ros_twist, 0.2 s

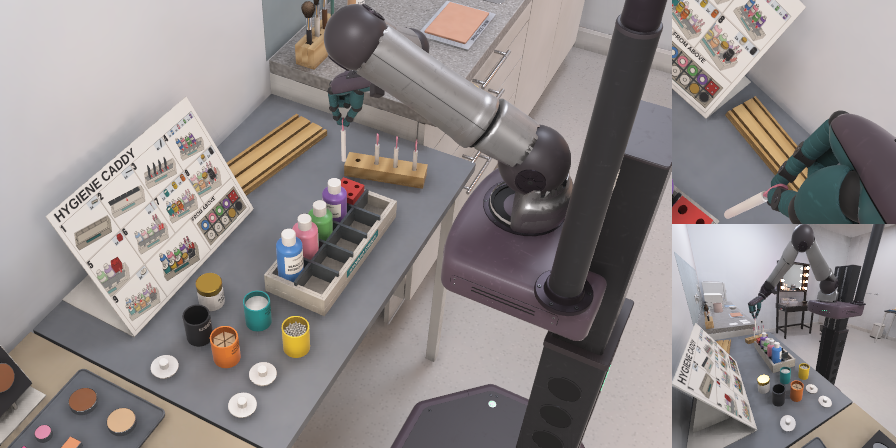R 512 -181 237, 7 1 -100, 99 15 7, 0, tips 15 42 124, 16 54 126, 7 45 63, -10 43 56, -22 41 51. Base. Camera -170 1067 1357, 35 -61 -71, -87 -49 0

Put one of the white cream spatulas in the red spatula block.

twist: {linear: {x: -0.031, y: 0.108, z: -0.075}, angular: {x: -0.02, y: -0.02, z: -0.63}}
gripper: {position: 0.000}
thumb: {thumb_x: 0.000, thumb_y: 0.000, thumb_z: 0.000}
index: {index_x: 0.000, index_y: 0.000, index_z: 0.000}
middle: {middle_x: 0.000, middle_y: 0.000, middle_z: 0.000}
ring: {ring_x: 0.000, ring_y: 0.000, ring_z: 0.000}
little: {little_x: 0.000, little_y: 0.000, little_z: 0.000}
cmd_vel: {linear: {x: 0.000, y: 0.000}, angular: {z: 0.00}}
